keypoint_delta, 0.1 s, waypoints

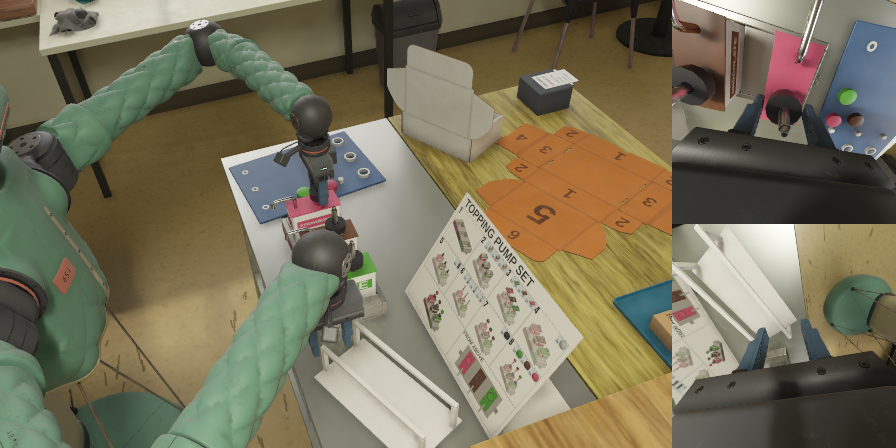R -62 881 657, 0 100 0, -95 0 -32, 46. L -96 938 1135, 0 100 0, -35 0 94, 54. Camera 1082, -4 68 74, 100 6 0

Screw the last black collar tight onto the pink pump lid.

R501500500498501500498500500 L500500500463499469538499532
